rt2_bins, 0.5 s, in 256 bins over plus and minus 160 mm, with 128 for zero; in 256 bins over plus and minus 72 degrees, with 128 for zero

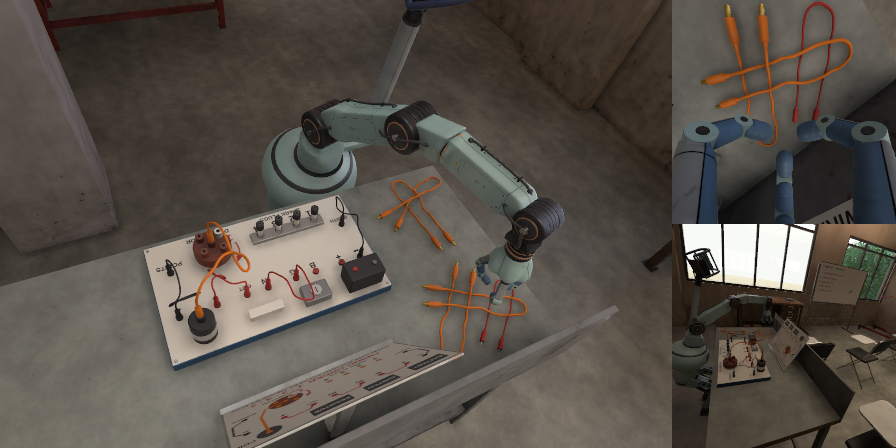R 620 136 141, 6 0 -100, 97 22 6, 30, tips 0 -22 133, 20 12 132, -20 12 132. Base. Camera 899 -519 1047, -52 34 -79, 43 90 10

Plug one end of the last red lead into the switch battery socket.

0 162 119 67 133 128 77 201 128 128 128 128 128 128 128 128 128 128 128 128
